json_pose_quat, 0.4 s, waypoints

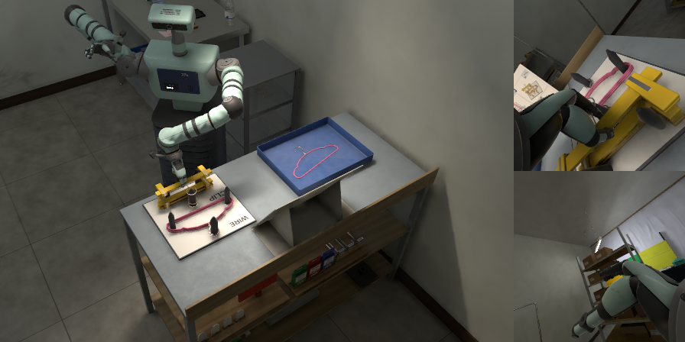R 407 -180 1411, 80 60 -6, 54 -67 51, 81, tips 13 -10 103, 18 89 104, 3 90 105. L 540 105 922, -9 -1 -100, -74 -67 7, 10, tips 13 -22 104, 13 -52 105, 6 -38 53. Base. Camera 1881 590 2349, -71 -9 -69, -14 99 2
{"right": {"position": [0.407, -0.180, 1.411], "rotation": [0.036, -0.605, -0.403, -0.686], "gripper": 0.081, "thumb": [0.013, -0.010, 0.103], "index": [0.018, 0.089, 0.104], "middle": [0.003, 0.090, 0.105]}, "left": {"position": [0.540, 0.105, 0.922], "rotation": [0.022, 0.912, -0.408, -0.040], "gripper": 0.010, "thumb": [0.013, -0.022, 0.104], "index": [0.013, -0.052, 0.105], "middle": [0.006, -0.038, 0.053]}, "base": [0.000, 0.000, 0.000]}

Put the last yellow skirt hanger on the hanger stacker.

{"left": {"position": [0.540, 0.105, 0.887], "rotation": [0.021, 0.911, -0.409, -0.040], "gripper": 0.000, "thumb": [0.017, -0.055, 0.089], "index": [0.020, -0.021, 0.088]}}
